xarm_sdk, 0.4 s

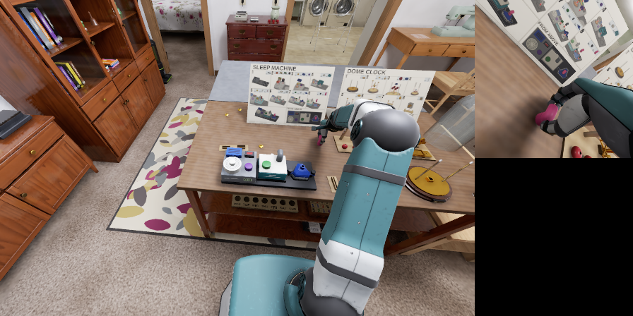R 713 -155 37, -1 -11 -99, 100 -10 0, 30, tips 15 24 125, 23 69 125, 7 68 125. Base. Head 7 50. Camera 17 182 653, 64 8 -76, 12 -99 0
arm.set_servo_cartesian([712.7, -155.1, 37.5, 180.0, 6.4, 84.3])
arm.set_gripper_position(267)
arm.move_thumb(15.1, 23.5, 124.5)
arm.move_index(23.5, 68.9, 125.4)
arm.move_middle(6.6, 68.4, 125.1)
base.move(0.0, 0.0, 0.0)
head.move(6.7, 49.6)

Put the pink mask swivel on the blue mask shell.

arm.set_servo_cartesian([671.7, -131.2, 75.7, 179.9, 6.4, 85.1])
arm.set_gripper_position(135)
arm.move_thumb(16.1, 34.9, 122.3)
arm.move_index(22.9, 64.1, 124.5)
arm.move_middle(6.4, 62.7, 123.1)
head.move(6.9, 49.6)
